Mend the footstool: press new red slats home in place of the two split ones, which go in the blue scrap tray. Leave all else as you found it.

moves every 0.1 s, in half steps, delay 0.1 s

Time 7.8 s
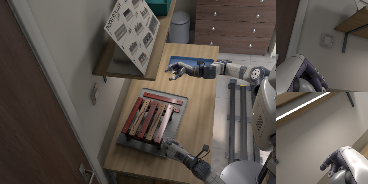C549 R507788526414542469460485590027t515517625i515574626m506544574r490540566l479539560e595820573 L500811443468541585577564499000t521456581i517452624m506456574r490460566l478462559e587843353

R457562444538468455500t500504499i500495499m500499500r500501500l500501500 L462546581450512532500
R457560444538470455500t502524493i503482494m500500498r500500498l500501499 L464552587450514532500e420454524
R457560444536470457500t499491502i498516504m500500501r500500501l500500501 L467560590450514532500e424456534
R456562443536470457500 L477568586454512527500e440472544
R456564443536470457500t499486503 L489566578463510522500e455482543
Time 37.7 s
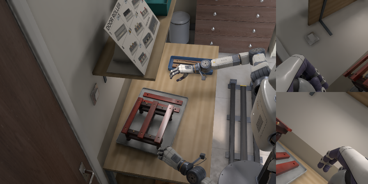C549 R520849580434575491426434489044t515518624i524576625m506576625r490540566l479540559e649816583 L493820427445567549550574455000t521456581i518452624m506456574r490460566l478462559e585817331

R457500455500438497500
R458498454502440493500e404514501
R460496455506442489500e397506500
R463498455509446486500e391512488
R460498453513446485500e383514477
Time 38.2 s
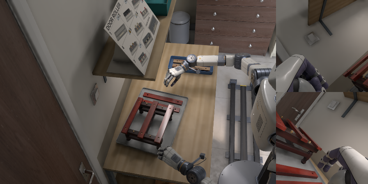C549 R510849567454580463438440449044t515518624i524576625m506576625r490540566l479540559e624820582 L493821427445567549550574455000t521456581i518452624m506456574r490460566l478462559e585818331

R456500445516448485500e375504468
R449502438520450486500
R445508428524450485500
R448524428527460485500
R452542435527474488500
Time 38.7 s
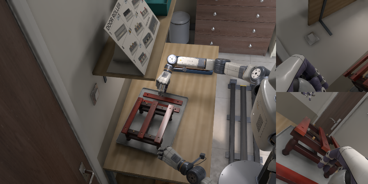C549 R497853551484592465461461416044t515518624i524576625m506576625r490540566l479540559e590818571 L493821427445567549550574455000t521456581i518452624m506456574r490460566l478462559e585817331

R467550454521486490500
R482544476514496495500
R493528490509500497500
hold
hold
